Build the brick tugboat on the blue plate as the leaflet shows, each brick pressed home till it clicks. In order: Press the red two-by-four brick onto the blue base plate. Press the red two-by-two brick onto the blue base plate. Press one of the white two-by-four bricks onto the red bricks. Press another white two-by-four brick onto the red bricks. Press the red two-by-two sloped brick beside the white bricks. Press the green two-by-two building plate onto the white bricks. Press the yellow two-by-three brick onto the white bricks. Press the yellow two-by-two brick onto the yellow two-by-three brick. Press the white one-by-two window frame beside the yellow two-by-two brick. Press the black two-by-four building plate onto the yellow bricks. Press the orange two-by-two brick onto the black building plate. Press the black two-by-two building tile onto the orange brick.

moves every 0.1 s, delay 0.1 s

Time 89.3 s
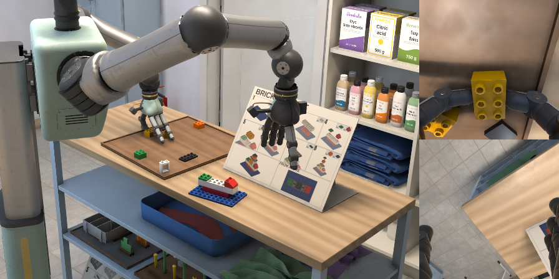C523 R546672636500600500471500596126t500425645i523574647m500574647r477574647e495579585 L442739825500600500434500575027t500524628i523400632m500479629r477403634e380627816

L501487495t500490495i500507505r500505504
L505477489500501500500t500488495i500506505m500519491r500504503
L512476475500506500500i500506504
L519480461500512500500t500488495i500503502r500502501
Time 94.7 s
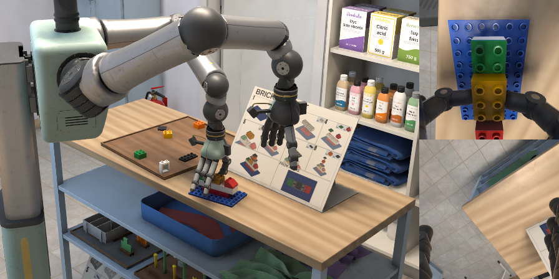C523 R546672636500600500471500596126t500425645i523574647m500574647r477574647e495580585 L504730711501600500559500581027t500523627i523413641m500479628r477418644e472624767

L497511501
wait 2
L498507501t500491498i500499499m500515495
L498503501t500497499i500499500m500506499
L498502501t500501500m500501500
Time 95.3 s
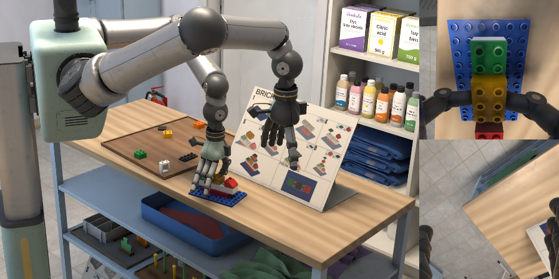C523 R546672636500600500471500596126t500425645i523574647m500574647r477574647e495580585 L504730711501600500559500581027t500523626i523414642m500478628r477418644e472624767

L498500500i500499499m500499500
Lt500501500
L498498500t500501500i500501501m500499500
L498495500t500504501i500502502m500497500
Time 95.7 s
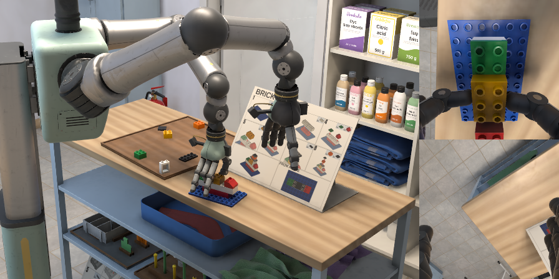C523 R547672636499600500471500596126t500425645i523574647m500574647r477574647e495580585 L504730711500600500559500581030t500525626i523413641m500477628r477418644e472624767

L498491502t500505501i500502501m500496500
L496485507t500504500i500499500m500497500
L493481515t500503500i500491494m500498501r500491494
L488483530500496500500t500502501i500488492m500498502r500485490e485486526
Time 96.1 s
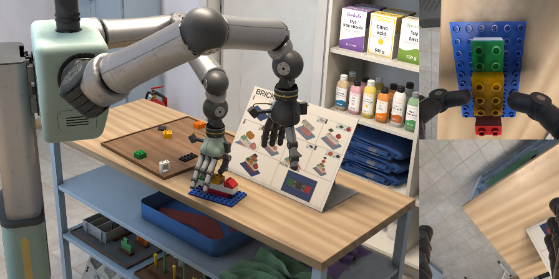C523 R547672636499600500471500596126t500425645i523574647m500574647r477574647e495580584 L503724713500600500559500581037t500529627i523413641m500474628r477417643e470620771

L482489543500491500500i500490493m500498502r500484489e478489535
L479495549500489500500t500501502i500493495r500488491
L478500549500489500500i500495496r500492494
L478501548500490501500i500496496r500495496
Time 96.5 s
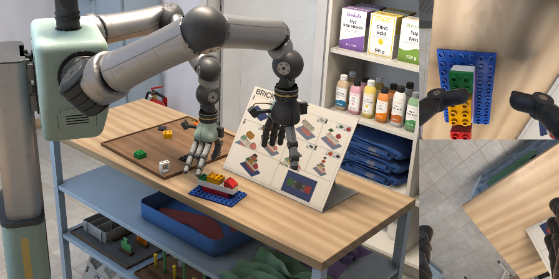C523 R547672636500600500471500596126t500425645i523574647m500574647r477574647e495579584 L496722731501600500549500587041t500530628i523403634m500472630r477402633e458617788

L480500547500490501500
L480501548501489500500i500496496
L479501548501489500500i500493494r500499499e464498527
L479500549500490500500e461499525
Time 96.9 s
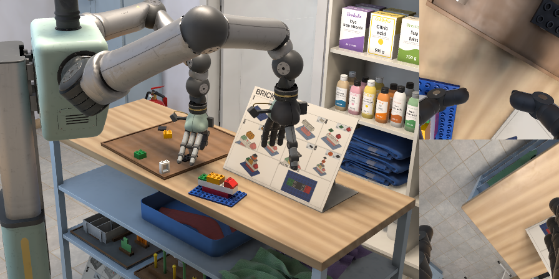C523 R547672636500600500471500596126t500425645i523574647m500574647r477574647e495579584 L486722754500600500532500595041t500530629i523402633m500472630r477399631e442617802

L480500548500490500500i500496496e459501524
L479500547500489500500e460502520
L479501549501489500500e461502517
L480501547501490500500e464502513
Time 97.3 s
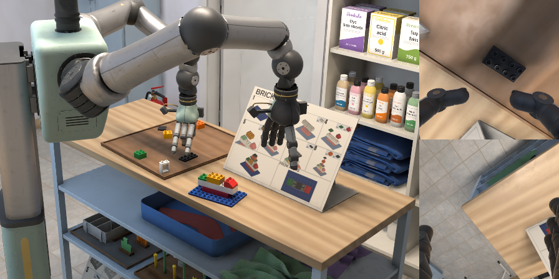C523 R546672636500600500471500596126t500425645i523574647m500574647r477574647e495579585 L478723772500600500518500598041t500530629i523398630m500472630r477399630e423618812

L479501548500490500500e461502512
L480500547500489500500
L480500547501489500500
L480501548501490500500
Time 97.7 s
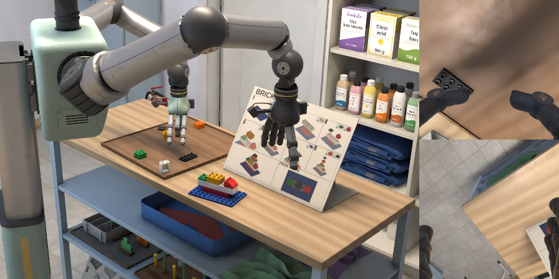C523 R546672636500600500471500596126t500425645i523574647m500574647r477574647e495579585 L469723794500600500502500600041t500530629i523398629m500472630r477399630e405619816

L480501548500490500500
L481502544500490500500
L482504540501491500500
L487507530501493500500
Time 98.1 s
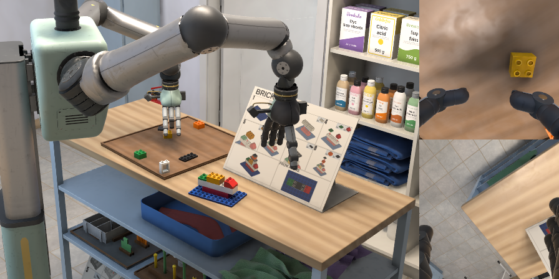C523 R546672636500600500471500596126t500425645i523574647m500574647r477574647e495579585 L460725816500600499486501599041t500530629i523398629m500472630r477399630e393622817

L492508518501496500500
L496505507501498500500
hold
L499499499
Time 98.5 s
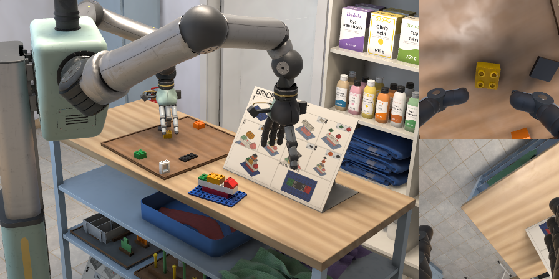C523 R547672636500600500471500596126t500425645i523574647m500574647r477574647e495579585 L458727821500600500482500598041t500530629i523398629m500472630r477399630e392623817

hold
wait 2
L500499498
hold
L500498498
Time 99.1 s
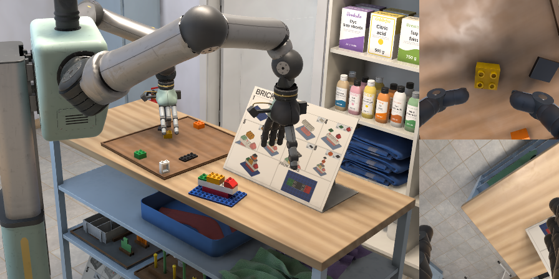C523 R546672636500600500471500596126t500425645i523574647m500574647r477574647e495579585 L458727821500600500482500598041t500530629i523398629m500472630r477399630e392623817

hold
hold
hold
L499508498500502500500
L500517498500504500500
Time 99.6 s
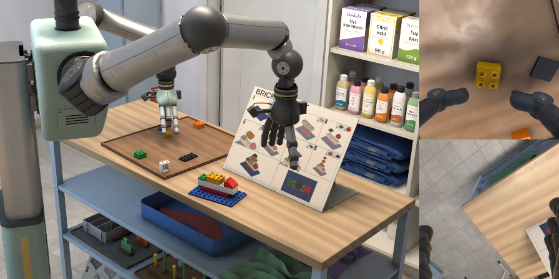C523 R546672636500600500471500596126t500425645i523574647m500574647r477574647e495579585 L458728821501600500482500598041t500530629i523398629m500472630r477399630e393623817

L500519498
L500517499
L499514499
L498510499t500497500m500501500
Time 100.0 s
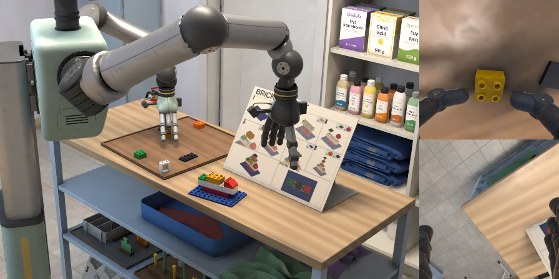C523 R547672636500600500471500596126t500425645i523574647m500574647r477574647e495579585 L458736821500600500485500599041t500530629i523398629m500472630r477399630e396625817

L499506499500500500500t500494500m500505500
L499502499t500491500m500508500
Lt500490500m500510500
Lt500499499i500501501m500503499r500499499
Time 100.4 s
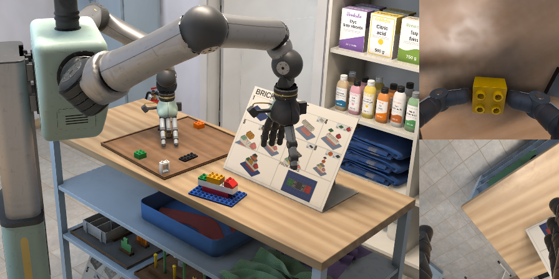C523 R546672636500600500471500596126t500425645i523574647m500574647r477574647e495579585 L458739821500600500485500599028t500524629i523398629m500478630r477399630e397625817

Lt500497497i500503503m500508496r500502502
Lt500493495i500506505m500514492r500505504
L500498498t500491495i500506505m500514492r500507506
L503489492t500489496i500506505m500515493r500507506
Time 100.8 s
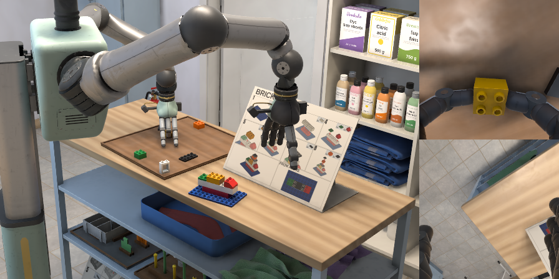C523 R546672636500600500471500596126t500425645i523574647m500574647r477574647e495579585 L458739821500600500485500599026t500523628i523403633m500479629r477403634e397625817

L506480483500501500500i500506505r500506505
L511479470500504500500i500507505r500505504
L517482457500508500500i500507504m500516493
L520487451500509500500i500507504r500502502
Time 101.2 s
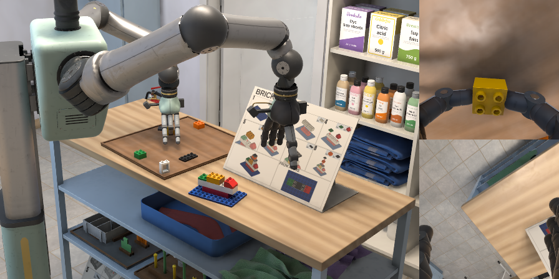C523 R546672636500600500471500596126t500425645i523574647m500574647r477574647e495579585 L463731809500600500491500600026t500522628i523410639m500479629r477410639e399624817

L521490450500509500500i500507504
L520491450500509501500i500507504e537494494
L519491451500509501500i500507504r500502501e540493492
L519490450500509500500e542494488
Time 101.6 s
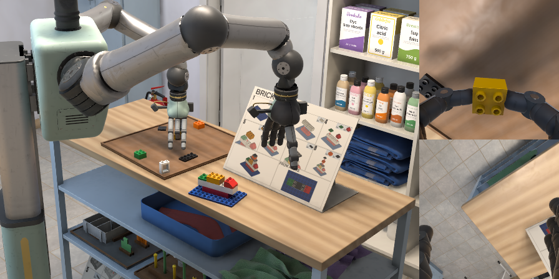C523 R547672636500600500471500596126t500425645i523574647m500574647r477574647e495579585 L473727787499600501505500600026t500522628i523418643m500479630r477412640e414621814

L519491451499509500500r500503502
L520491451499509500500r500503502
L519491452500508500500
L519491451500509500500
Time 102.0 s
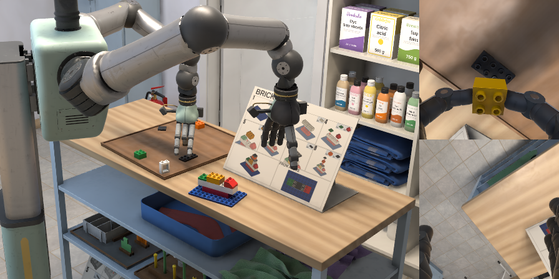C523 R546672636500600500471500596126t500425645i523574647m500574647r477574647e495579585 L482723766499600501518499598026t500522628i523421645m500479630r477415642e431620808

L519491451499509500500r500500499e542494475
L519491452499509500500
L520491451500509500500r500501500
L519492452500508500500r500504502
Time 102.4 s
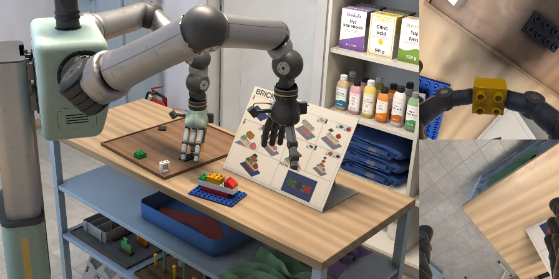C523 R547672636500600500471500596126t500425645i523574647m500574647r477574647e495579585 L492719742499600500533500594026t500522628i523421645m500479630r477416642e449618796

L519491452500509500500r500506503e536495464
L519491451500509500500e536485457
L519492452500509500500e532485457
L518495455500508500500e527495459
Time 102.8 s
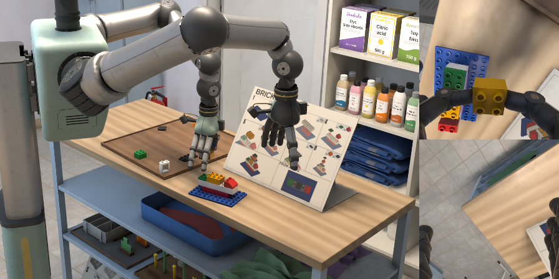C523 R547672636500600500471500596126t500425645i523574647m500574647r477574647e495579585 L500716724499600501544500590026t500522628i523421645m500479630r477421645e465613778

L516501459500507500500e523502461
L512508471499506500500
L506513485499504499500
L501509495
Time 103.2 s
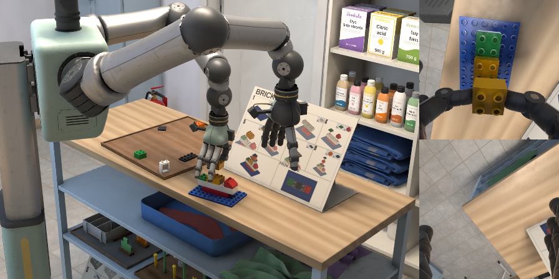C523 R547672636500600500471500596126t500425645i523574647m500574647r477574647e495579585 L506720710499600501552500586026t500522628i523421645m500479630r477421645e472616766

hold
L499499501
L499499501500500500500
hold
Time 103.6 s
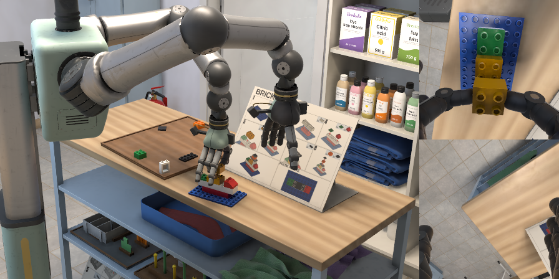C523 R546672636500600500471500596126t500425645i523574647m500574647r477574647e495579584 L506720710499600501552500585026t500522628i523421645m500479630r477421645e472616766

L499500500
L498504499500500499500
L497507499
L498506499
